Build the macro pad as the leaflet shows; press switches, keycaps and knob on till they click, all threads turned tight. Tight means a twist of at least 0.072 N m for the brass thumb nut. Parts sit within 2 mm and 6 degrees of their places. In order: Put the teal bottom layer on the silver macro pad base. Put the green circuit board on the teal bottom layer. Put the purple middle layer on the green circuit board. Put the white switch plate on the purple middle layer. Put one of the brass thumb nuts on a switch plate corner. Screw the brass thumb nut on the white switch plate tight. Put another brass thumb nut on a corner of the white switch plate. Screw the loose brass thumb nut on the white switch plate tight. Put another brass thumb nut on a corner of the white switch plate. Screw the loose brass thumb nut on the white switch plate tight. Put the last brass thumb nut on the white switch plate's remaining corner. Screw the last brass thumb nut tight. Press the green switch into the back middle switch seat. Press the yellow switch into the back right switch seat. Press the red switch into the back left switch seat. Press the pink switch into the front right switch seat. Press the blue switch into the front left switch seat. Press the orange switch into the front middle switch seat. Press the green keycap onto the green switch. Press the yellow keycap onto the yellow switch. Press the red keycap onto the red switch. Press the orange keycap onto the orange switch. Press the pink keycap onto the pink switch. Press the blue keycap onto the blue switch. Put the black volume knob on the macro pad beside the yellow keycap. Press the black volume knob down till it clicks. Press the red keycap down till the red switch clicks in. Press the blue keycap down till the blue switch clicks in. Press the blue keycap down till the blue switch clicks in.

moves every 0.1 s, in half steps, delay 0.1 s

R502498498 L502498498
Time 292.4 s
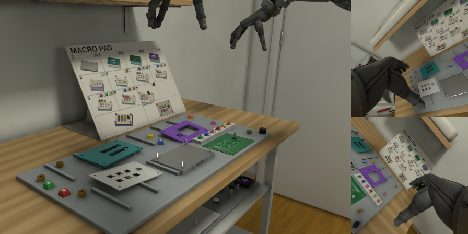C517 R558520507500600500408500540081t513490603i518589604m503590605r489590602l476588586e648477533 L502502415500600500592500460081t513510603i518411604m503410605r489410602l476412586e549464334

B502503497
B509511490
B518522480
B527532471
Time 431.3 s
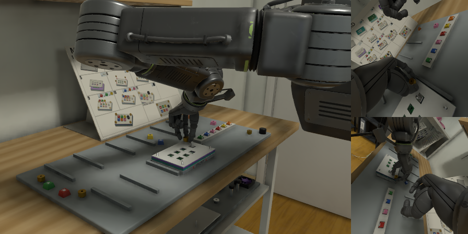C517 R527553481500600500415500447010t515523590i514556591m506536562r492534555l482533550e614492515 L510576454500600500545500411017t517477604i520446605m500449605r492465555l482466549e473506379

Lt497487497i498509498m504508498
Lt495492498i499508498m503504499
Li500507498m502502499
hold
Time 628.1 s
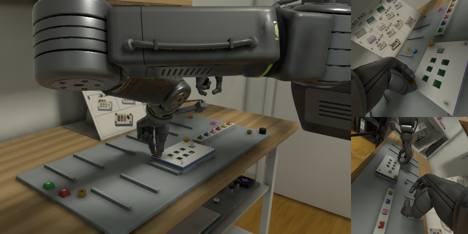C517 R526553481500600500415500448010t515523590i514556591m506536562r492534555l482533550e614491515 L491576431499600500536500407011t513474605i520451606m505451605r492466555l482467550e471507343

L502498498500518500500t501485495i498508497m500506497l501500498
L502498498500528500500t501485495i498508497l501500498
L502498498500538500500r500500498l501500498
L502498498500546500500i498509497r500500498e502468502
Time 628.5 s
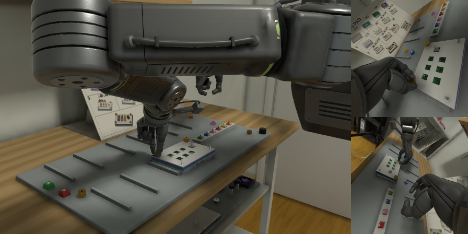C517 R526553480500600500415500447010t515523590i514556591m506536562r492534555l482533550e614491515 L491576431499600500525500403008t514472604i520452606m505452605r492466553l483467548e472506342

L502498498500550500500r500500498l500500498
L502498498500552500500t499485495i498510496m500506497r500500498l500500498e500470508
L502498498500552500500t498484494i498511496r500500498e500486502
L500500498500552500500r500500498l500500498e499500504
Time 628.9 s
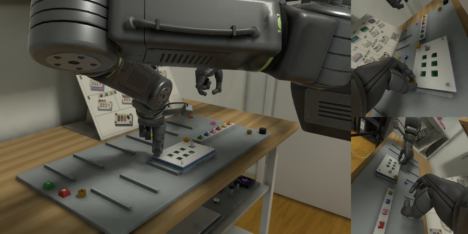C517 R526553481500600500415500448010t515523590i514556591m506536562r492534555l482533550e614491515 L491576431500600500496500400008t515472604i520451606m505452605r492466550l482467546e472501342

L500498498500552500500t496486494i498510496r500499498
L500498498500552500500t496486495l500499499
L500498498500552500500t495484494i498510496m499507497l500499499
L502498498500554500500t495486495i498510496m499506497r500499499
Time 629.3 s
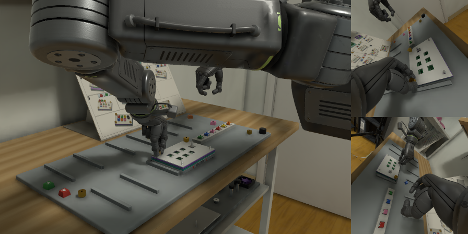C517 R527553480500600500415500448010t515523590i514556591m506536562r492534555l482533550e614491515 L491576431500600500466500406007t516471604i520451606m505452604r492466548l482466544e472500343

L502498498500554500500t496485495l500499499
L502498498500554500500m500505498
L502498498500552500500t496485494i498511496r499499499
L502498498500552500500
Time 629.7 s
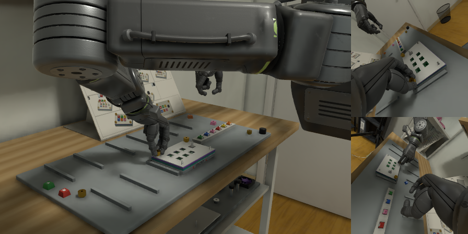C517 R526553480500600500415500447010t515523590i514556591m506536562r492534555l482533550e614491515 L491576431500600499438499421006t514471604i520451606m504453604r492465547l482465543e471504345

L502498498500552500500t496483493i497512495
L502498498500554500500t497482493i496513495m500506497
L502498498500554500500t496482493e497508538
L502498498500552500500
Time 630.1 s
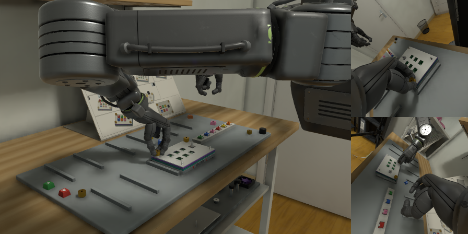C517 R526553481500600500415500448010t515523590i514556591m506536562r492534555l482533550e614491515 L491576431500600500417500444006t515470604i520451606m504453604r491464547l482465543e471508350

L502498498500552500500
L504498499500544500500
L504498499500528500500
Lt494482492i498515494m501504498
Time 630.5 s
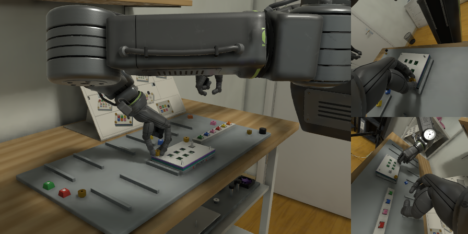C517 R526553481500600500415500448010t515523590i514556591m506536562r492534555l482533550e614491515 L491576431500600500405500469006t515470604i519451606m504454604r491464547l482465543e470509356

hold
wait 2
Rt500498503i500503504m500500503 Lt493482492i498514494
Rt500490511i500512512m499502517
Rt501478514i501525513m498520535
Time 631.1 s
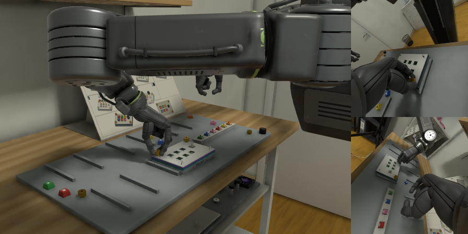C517 R526553481500600500415500448011t515523590i514556592m506536562r492534555l482533550e614491515 L491576431500600500404500472006t515471604i520451606m504454604r491464547l482465543e470509357

Rt500473511i502528508m499540538 Lt492481492i497512495
Rt499477503i504517502m501550525
Rt498487499i505507499m502532509
Rt498493498i504503499m501519500
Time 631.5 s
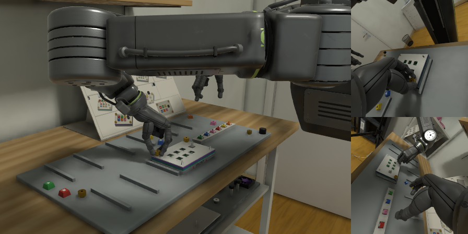C517 R526553481500600500415500448061t515499605i515584605m504562602r492534555l482533550e614491515 L491576431500600500404500472006t515471604i522452605m504454604r491464547l482465543e470509357

Rm500507500
hold
R506502499502498500500t499509501i500497500m500493500 Lt495489496i497507497m500502499
R518510502502496500500t499515501i500491500m500488500 Lt499498500i500501500m500501500
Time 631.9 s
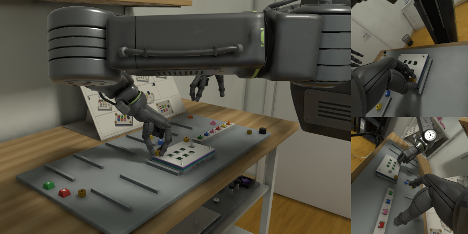C517 R526553481500600500415500447081t513490603i520587605m505589605r492534555l482533550e614491515 L491576431500600500404500472006t514471604i522452605m504454604r491464547l482465543e470509357

R538522505500490500500t500516501i500490500m500488500 Lt500501500i500499500m500499500
R561536510500482500500t500514500m500488500 Lt500501500i501499500m500498500
R581548514500476500500t500514500i500492499m500488500 L502496498t499502500i500498500m500497500
R595556517500472500500t500514500i500489500m500488500 L503486496t499502499i500498499m500496500
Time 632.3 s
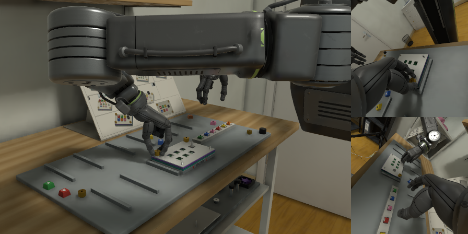C517 R532557482500600500418500443057t513506604i520576606m505576605r492534555l482533550e619494515 L491576431500600500404500472009t515473605i522450606m504453604r491464547l482465543e470509357

R601562516500472500500t500512500i500488500m500488500 L499472494500496502500t498505499i500493499m500492500r500501502l500500501
R600562518500470498500t500503500i500488500m500488500 L490458488500488500500t498505500i499494500m501491501r500501503l500501503
R595560517500472498500t500502500i500490500m500495500 L478450477500472500500t498503500m501494500r501503504l501502504e503474454
R579552513500476498500t500502500i500495500m500496500 L465448462500456500500t499500500m501498500r500501505l501501504e506470428
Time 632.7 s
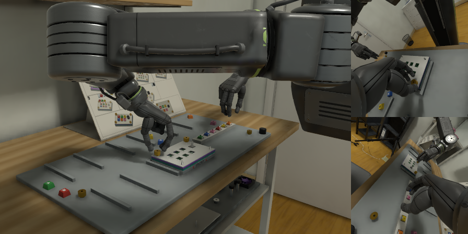C517 R548567485500600500428500430029t513520604i520563605m505561605r492534555l482533550e633502513 L491572430500600500405500470020t514477604i522445605m504446605r491465548l481465544e470508356

R561542510500482500500i500496500 L455448448500440500500i499500500l500500503e513470405
R540532504500488500500t501500500 L448450441500432500500m500501501r500500502l500500502e520472396
R522524502t501508498i500494499m500495498r500500499l501500499e506506499 L445450438500426500500r500500502
R510514500t500499500i500499500m500499500r500500501l501500500 L443450438500426500500l500500501
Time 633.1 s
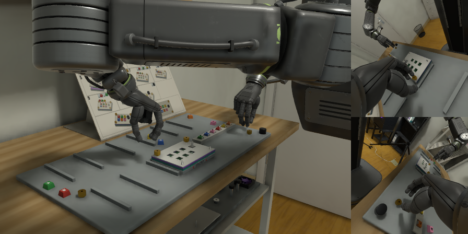C517 R560575487499600500437499422023t513521604i520557606m505557605r492534555l482533550e642506511 L483564423500600500418499442022t513478604i520443605m505444605r491466553l482467548e472502341

Rt500507499i500497499m500496499r500500499l500500499 L444450440500428500500r500500502l500500501
Rt499498501i500502500m500502501r500500501l500500501 L450454445500434500500
L458464453500444500500
L470482466500458500500l501500501
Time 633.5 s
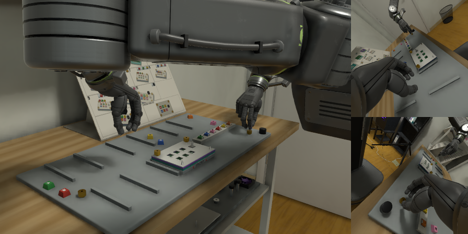C517 R561577487500600500438500422016t513525604i520554605m505554605r492534555l482532550e642506511 L474555413500600500450499413021t513478604i520443605m505444606r492467555l482467549e478500324

L480496478500474500500
Rl500500499 L492502488
hold
L500500498500498500500
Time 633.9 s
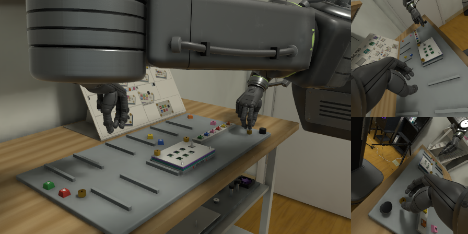C517 R561577487500600500438500422020t512523604i520556605m505556605r492534556l482532551e642506511 L469553408500600500468500405021t513478604i520443605m505444606r492466555l482467550e481500317

hold
hold
L502498498
hold
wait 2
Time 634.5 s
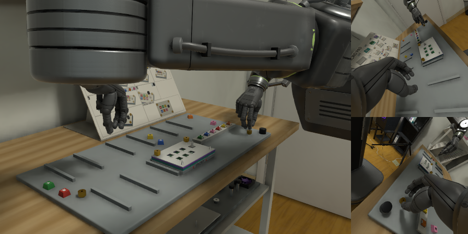C517 R561577487500600500438500422020t512523604i520556605m505556605r492534556l482532550e642506511 L469553408500600500469500405021t513478604i520443605m505444606r492466555l482467550e482500317

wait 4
R502500500
hold
hold
hold
R500512500500500498500
R500524500
R502528500
R502522500
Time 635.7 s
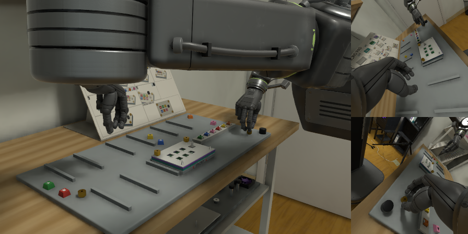C517 R561580487501600500438500422021t512523604i520556605m505556605r492534556l482532550e641506511 L469553408500600500469500405021t513478604i520443605m505444606r492466555l482467550e482500317

R502512500
hold
hold
R500500498
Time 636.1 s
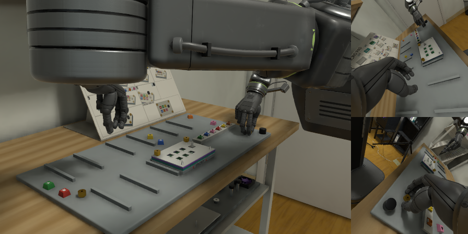C517 R561582487501600500438500422021t512523604i520556605m505556605r492534556l482532550e640507511 L469553408500600500469500405021t513478604i520443605m505444606r492466555l482467550e482500317

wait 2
Rt500505500i500496500m500495500
hold
Rt500506500i500496500m500495500
Rt500505500i500496500m500495500
Rt500506500i500496500m500495500
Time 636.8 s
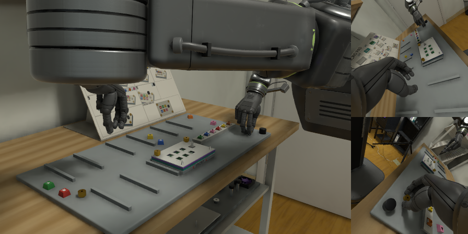C517 R561582487501600500438501422014t512525605i520552605m505551605r492534556l482532550e640507511 L469553408500600500469500405021t513478604i520443605m505444606r492466555l482467550e482500317

Rt500507499i500496500m500494499
Rt500502499m500500499
Rt501508497i500499499m500498498r500500499
Rt501513496i499497499m500496498r500500497l501501498
